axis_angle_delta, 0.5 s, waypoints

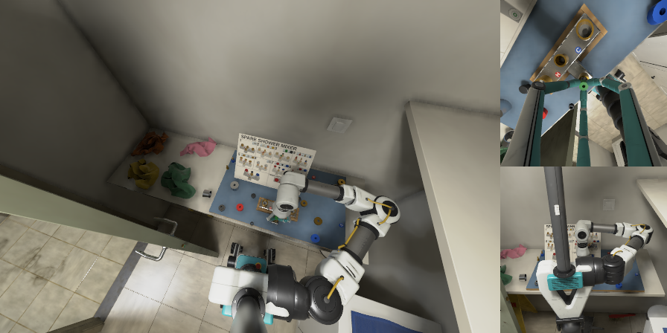R 320 -97 961, 0 0 -100, -100 -8 0, 14, tips 0 -14 199, 12 7 199, -12 7 199. Base. Camera 92 1 1833, 50 8 -86, 15 -99 -1

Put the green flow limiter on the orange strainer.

position: 0.1 -0.1 -0.3; rotation: -0.66 -0.03 -0.75 0.7; gripper: 0.0; thumb: 0.0 0.5 -0.1; index: -0.8 -0.4 -0.3; middle: 0.8 -0.3 -0.2
base: 0.0 0.0 0.0
